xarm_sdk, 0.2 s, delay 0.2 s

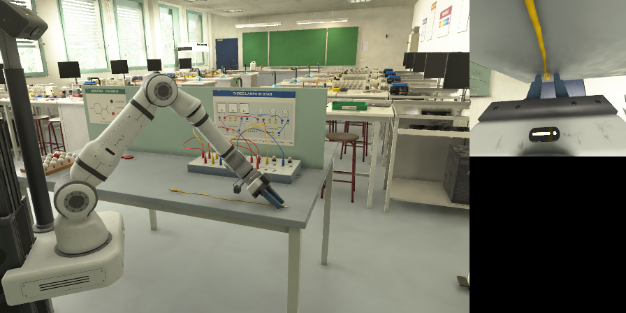R 716 -10 15, 59 -48 -65, 63 77 0, 24. Base. Camera 260 -1012 525, 27 92 -29, 96 -29 -3
arm.set_servo_cartesian([716.0, -9.9, 15.5, 179.6, 49.7, 140.4])
arm.set_gripper_position(188)
base.move(0.0, 0.0, 0.0)

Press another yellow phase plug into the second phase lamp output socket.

arm.set_servo_cartesian([716.1, -9.9, 14.5, 180.1, 49.3, 140.8])
arm.set_gripper_position(3)
